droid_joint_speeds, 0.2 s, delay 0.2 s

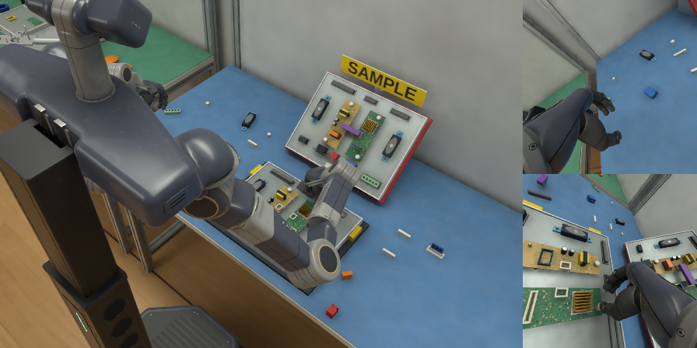R joints 54 47 -82 72 75 -57 -52, 519 -185 871, 0 0 -100, 50 87 0, 23, tips 15 26 125, 24 64 125, 6 64 125, -10 40 66, -21 39 60. L joints 77 11 -42 108 20 -80 -18, 419 397 952, 0 0 -100, -98 -21 0, 40, tips 15 -19 124, 24 -74 125, 7 -74 125, -10 -40 66, -21 -39 59. Torso joints 688. Base. Camera -307 -677 1978, 52 44 -73, 65 -76 1

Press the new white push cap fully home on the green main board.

[-0.02, -0.03, 0.01, -0.08, 0.01, 0.04, -0.07, 0.79, 0.000, 0.000, 0.000, 0.000, 0.000, 0.000, 0.000, 0.000, 0.000, 0.000, 0.000, 0.000, 0.000, 0.000, 0.000, 0.00, 0.00, 0.00, 0.00, 0.00, 0.00, 0.00, 0.59, 0.000, 0.000, 0.000, 0.000, 0.000, 0.000, 0.000, 0.000, 0.000, 0.000, 0.000, 0.000, 0.000, 0.000, 0.000, 0.000, 0.000, 0.000, 0.00]
